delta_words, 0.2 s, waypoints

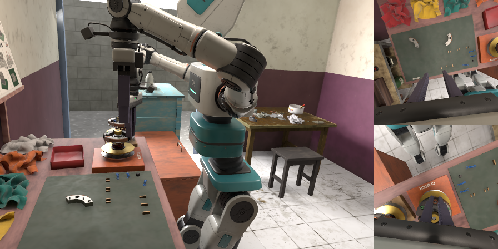R -209 381 1096, 0 100 0, -28 0 -96, 15. L -147 191 685, 0 100 0, -19 0 98, 44. Base. Camera 1368, 2 29 96, 100 -7 0

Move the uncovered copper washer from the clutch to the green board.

R up 8 tipaway 0 close 15 L right 0 B500500500
